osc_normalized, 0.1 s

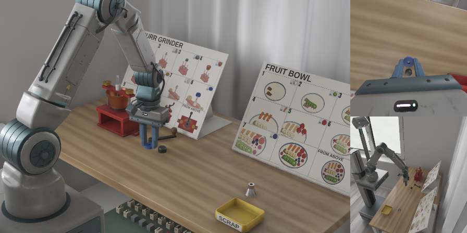R 509 77 62, 0 0 -100, -30 96 0, 27. Camera -546 -1069 858, 65 64 -41, 70 -71 1

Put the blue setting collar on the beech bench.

[-0.003, 0.000, -0.081, 0.000, 0.000, 0.000, 0.69]
